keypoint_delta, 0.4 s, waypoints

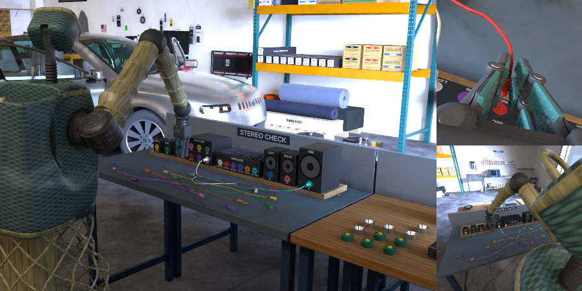R -174 631 2592, 0 100 -1, -80 1 60, 11. Camera 711, 0 22 98, 100 -1 0

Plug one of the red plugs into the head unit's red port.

R500516503489500507509499497
